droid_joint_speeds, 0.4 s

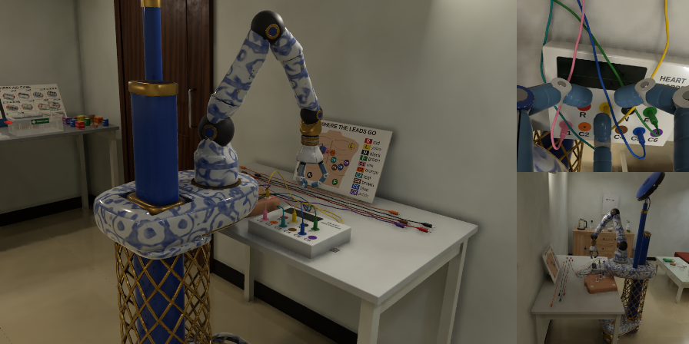R joints 63 21 39 135 -27 31 110, 340 -153 143, 0 -1 -100, -38 -92 1, 23, tips 0 -20 132, 17 11 133, -17 9 133. Torso joints 591. Base. Camera -835 -1047 614, 69 67 -28, 70 -71 3

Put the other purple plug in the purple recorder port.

[0.16, 0.25, 0.15, -0.30, -0.13, 0.20, -0.83, 0.91, 0.000, 0.012, 0.000, -0.010, -0.008, 0.002, 0.014, -0.006, 0.000, 0.000, 0.000, 0.001, 0.000]
